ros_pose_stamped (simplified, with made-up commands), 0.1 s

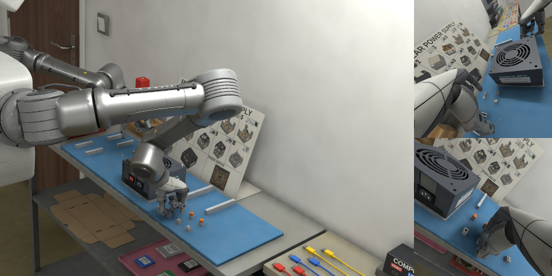R 513 -179 29, 0 0 -100, 100 -2 0, 0, tips 18 42 122, 19 61 125, 7 47 73, -10 44 65. L 638 166 108, 0 0 -100, -63 78 0, 54, tips 11 -3 134, 16 -99 135, 7 -47 80, -11 -44 71. Base. Camera -435 -1270 922, 64 65 -41, 74 -67 9
right_pose: {position: {x: 0.5127, y: -0.1785, z: 0.0292}, orientation: {x: -0.713, y: -0.701, z: 0.001, w: 0.001}}
right_gripper: {position: 0.0000}
right_thumb: {thumb_x: 0.0183, thumb_y: 0.0423, thumb_z: 0.1220}
right_index: {index_x: 0.0188, index_y: 0.0612, index_z: 0.1245}
right_middle: {middle_x: 0.0068, middle_y: 0.0472, middle_z: 0.0728}
right_ring: {ring_x: -0.0104, ring_y: 0.0445, ring_z: 0.0645}
left_pose: {position: {x: 0.6382, y: 0.1665, z: 0.1083}, orientation: {x: 0.335, y: -0.942, z: 0.000, w: 0.001}}
left_gripper: {position: 0.0539}
left_thumb: {thumb_x: 0.0108, thumb_y: -0.0028, thumb_z: 0.1339}
left_index: {index_x: 0.0165, index_y: -0.0987, index_z: 0.1350}
left_middle: {middle_x: 0.0069, middle_y: -0.0470, middle_z: 0.0798}
left_ring: {ring_x: -0.0107, ring_y: -0.0438, ring_z: 0.0713}
base: {forward: 0.0000, left: 0.0000, turn_left: 0.000}

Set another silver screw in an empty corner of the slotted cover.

right_pose: {position: {x: 0.5124, y: -0.1782, z: 0.0404}, orientation: {x: -0.713, y: -0.701, z: 0.001, w: 0.001}}
right_thumb: {thumb_x: 0.0183, thumb_y: 0.0493, thumb_z: 0.1200}
right_index: {index_x: 0.0208, index_y: 0.0512, index_z: 0.1195}
right_middle: {middle_x: 0.0068, middle_y: 0.0482, middle_z: 0.0698}
right_ring: {ring_x: -0.0114, ring_y: 0.0455, ring_z: 0.0625}
left_pose: {position: {x: 0.6383, y: 0.1665, z: 0.1083}, orientation: {x: 0.335, y: -0.942, z: 0.000, w: 0.001}}
left_gripper: {position: 0.0536}
left_thumb: {thumb_x: 0.0112, thumb_y: -0.0031, thumb_z: 0.1334}
left_index: {index_x: 0.0165, index_y: -0.0989, index_z: 0.1350}
left_middle: {middle_x: 0.0069, middle_y: -0.0471, middle_z: 0.0797}
left_ring: {ring_x: -0.0107, ring_y: -0.0438, ring_z: 0.0714}
